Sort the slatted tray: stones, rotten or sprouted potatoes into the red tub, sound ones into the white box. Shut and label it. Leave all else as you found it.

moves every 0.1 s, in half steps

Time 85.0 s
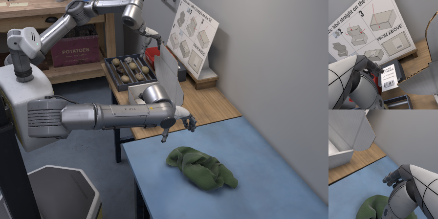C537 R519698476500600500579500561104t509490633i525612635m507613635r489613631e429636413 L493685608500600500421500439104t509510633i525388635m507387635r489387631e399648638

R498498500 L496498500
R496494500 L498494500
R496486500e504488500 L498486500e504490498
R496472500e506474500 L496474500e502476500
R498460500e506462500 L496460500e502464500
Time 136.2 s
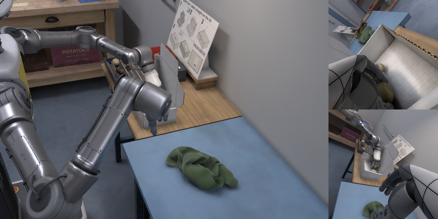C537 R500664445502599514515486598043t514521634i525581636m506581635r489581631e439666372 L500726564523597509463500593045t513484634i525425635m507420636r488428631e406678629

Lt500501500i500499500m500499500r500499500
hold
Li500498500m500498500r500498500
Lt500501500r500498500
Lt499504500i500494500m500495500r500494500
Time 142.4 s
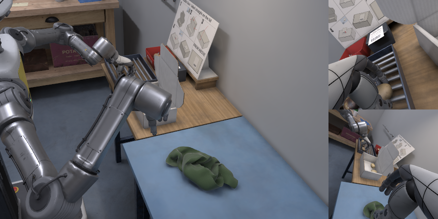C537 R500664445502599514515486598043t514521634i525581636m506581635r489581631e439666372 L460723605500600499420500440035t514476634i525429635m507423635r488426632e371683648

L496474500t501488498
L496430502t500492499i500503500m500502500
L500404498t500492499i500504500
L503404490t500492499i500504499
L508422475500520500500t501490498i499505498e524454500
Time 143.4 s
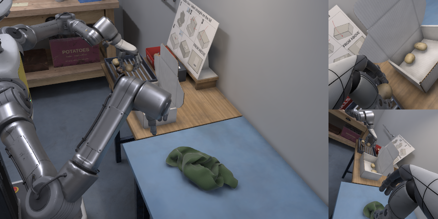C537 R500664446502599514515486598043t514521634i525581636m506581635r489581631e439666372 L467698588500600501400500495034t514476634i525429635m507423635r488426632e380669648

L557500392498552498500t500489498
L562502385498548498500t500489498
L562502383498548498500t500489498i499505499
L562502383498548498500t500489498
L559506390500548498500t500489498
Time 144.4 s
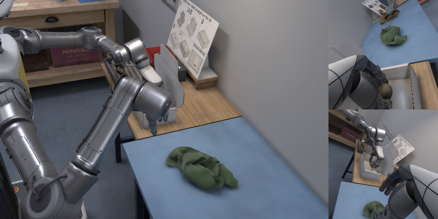C537 R500664445502599514515486598043t514521634i525581636m506581635r489581631e439666372 L494710541499600500421500562034t514476634i525429635m507423635r488426632e415675620

L498588500t500489498r501503499e487558491
L498568500t500489498
L498540500t500489498
L496516500500500500500t500492499i499503500m500502500r500502500
Lt500492499
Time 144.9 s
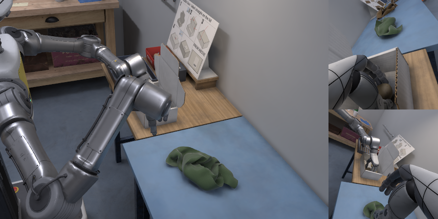C537 R500664445502599514515486598043t514521634i525581636m506581635r489581631e439666372 L494725540500600500421500562035t514476634i525429635m507423635r489426631e413685619

L498500502t500492498
Lt500492499
Lt500496499i500502499m500501499r500501500
Lt500500501i501500500m500500499r500500499
Lt500501500i500499500m500499500r500499500
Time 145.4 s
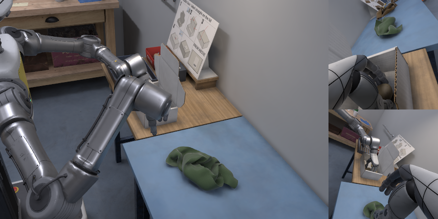C537 R500664445502599514515486598043t514521634i525581636m506581635r489581631e439666372 L494725540500600500421500562036t514478634i525429636m507422635r489426632e412685619

hold
Lt500500499i499498500m500498501r500498500
Lt500501500m500498500r500498500
Lt499505500i500495500m500495500r500494500
Lt499506500i500491500m500494500r500491500
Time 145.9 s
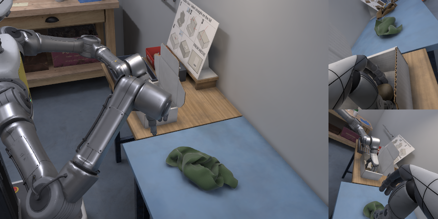C537 R500664445502599514515486598043t514521634i525581636m506581635r489581631e439666372 L494725540500600500421500562041t514480634i524425636m507419635r489423632e412685619

Lt499503500i500491500m500496500r500489500
Lm499500500r500492499
Lt500499500m500501500r500497500
Lt500499500m500501500r500502500
L498492500t500499500r500504500
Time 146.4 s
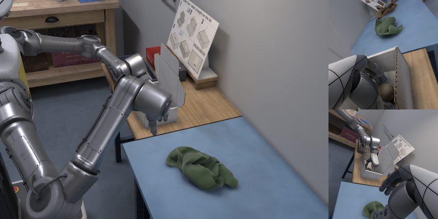C537 R500664445502599514515486598043t514521634i525581636m506581635r489581631e439666372 L494725540500600500421500562050t513483634i524417636m507416635r489413631e412685619

L498482500
L498456502
L496418502
L493396509500498500500
L484400523500492500500
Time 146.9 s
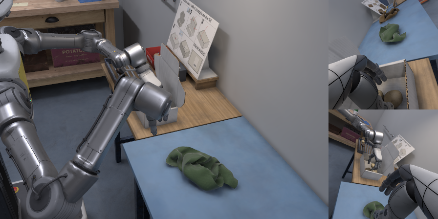C537 R500664445502599514515486598043t514521634i525581636m506581635r489581631e439666372 L494710541500600500421501561050t513482634i524416636m507416635r489416631e414676621

L469428550500480500500
L450464584500466500500
L437486607500456502500
L434494613500454502500
L434496613500454502500e414494566
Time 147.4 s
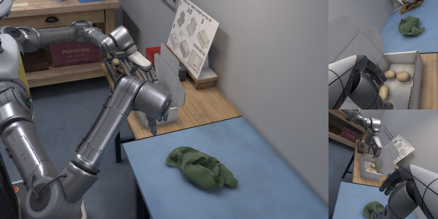C537 R500664446502599514515486598043t514521634i525581636m506581635r489581631e439666372 L481700563501600499406501534050t513482634i524416636m507416635r489416631e399672636

L432496615500454502500e412488560
L434496617500452502500e409488554
L436500617500450502500e411486546
L440502620500446502500
L444504620500440502500
